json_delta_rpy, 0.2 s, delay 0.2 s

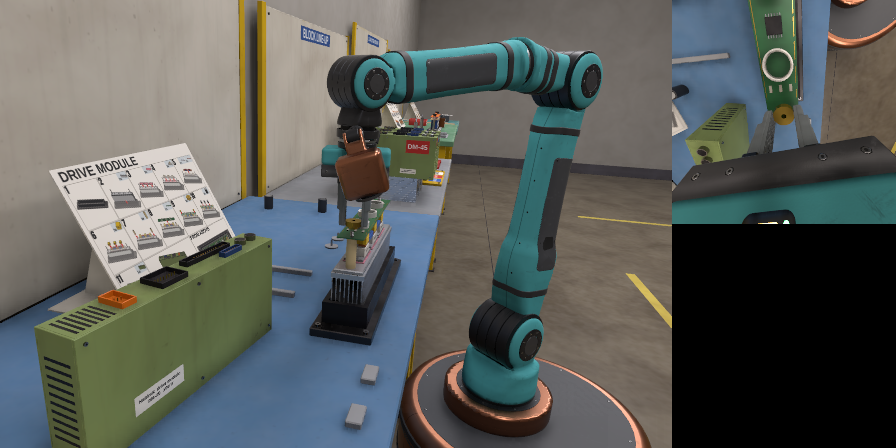R 404 327 204, -1 0 -100, -100 -6 1, 27. Camera 297 1130 433, 16 -95 -28, -98 -18 4

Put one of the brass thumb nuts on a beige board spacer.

{"arm": {"position": {"x": 0.5, "y": 0.4, "z": -3.8}, "rotation": {"roll": 0.0, "pitch": -0.2, "yaw": 0.0}, "grip": 0.00}}
